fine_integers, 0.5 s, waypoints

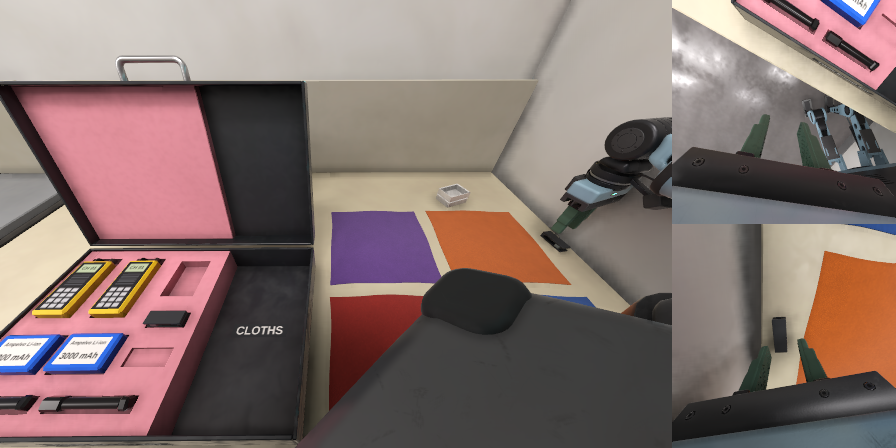R 150 -735 63, -1 -2 -100, 37 93 -2, 38. L 378 288 165, 1 0 -100, -42 -91 0, 40. Base. Head -40 42. Camera 201 -54 426, 57 -48 -67, -64 -77 0
14986,-73451,6273,-5912,-30801,369,3796,37839,28796,16474,30673,-6768,124,3969,0,0,0,-6978,7337

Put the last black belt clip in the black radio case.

14898,-73590,5457,-5926,-30811,365,3796,37898,28810,16467,30674,-6767,131,3970,4,-34,6,-6952,7336
